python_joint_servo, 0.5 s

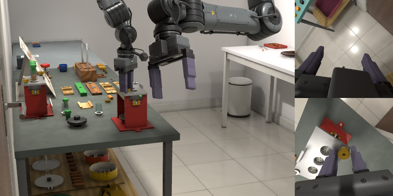R joints 72 20 -127 101 -50 -25 -132, 311 -110 172, 0 0 -100, 86 50 0, 34. L joints 12 26 -1 92 2 -92 11, 527 493 327, 18 44 -88, 29 -88 -38, 94. Torso joints 707. Base. Camera 1136 1326 593, -52 -81 -27, -84 54 0
right.servo_j([1.259, 0.342, -2.223, 1.771, -0.869, -0.430, -2.296])
right.gripper.move(0.034)
left.servo_j([0.202, 0.452, -0.009, 1.600, 0.032, -1.602, 0.192])
left.gripper.move(0.094)
torso.move(0.707)
base.move(0.000, 0.000, 0.000)

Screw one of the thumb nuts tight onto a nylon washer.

right.servo_j([1.260, 0.347, -2.222, 1.769, -0.865, -0.420, -2.303])
right.gripper.move(0.000)
